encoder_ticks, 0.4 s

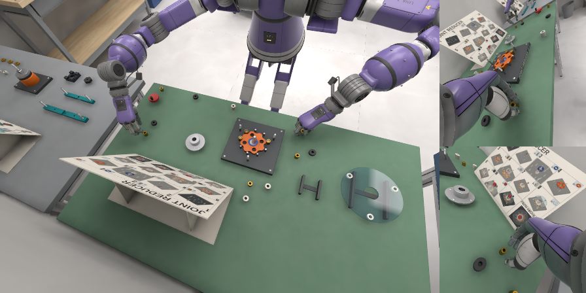R joints 75 59 -40 75 84 -63 -28, 585 -385 51, 0 0 -100, 87 50 0, 25, tips 15 27 125, 24 67 125, 6 67 126, -10 40 65. L joints 125 85 -124 129 76 -33 -5, 378 236 18, 0 0 -100, -65 76 0, 7, tips 15 -35 124, 24 -55 126, 7 -58 125, -10 -43 56. Torso joints 419. Base. Camera 876 135 696, -42 -24 -88, -36 93 -8
2897,2719,1599,2899,2999,1336,1731,25,15,27,125,24,67,125,6,67,126,-10,40,65,3471,3016,636,3519,2914,1675,1996,7,15,-35,124,24,-55,126,7,-58,125,-10,-43,56,419,0,0,2048

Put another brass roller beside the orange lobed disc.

2897,2718,1598,2898,2998,1336,1731,25,15,26,125,23,66,125,6,67,126,-10,40,66,3499,2984,681,3531,2929,1627,2045,0,17,-47,120,22,-49,123,6,-52,123,-10,-43,56,419,0,0,2048
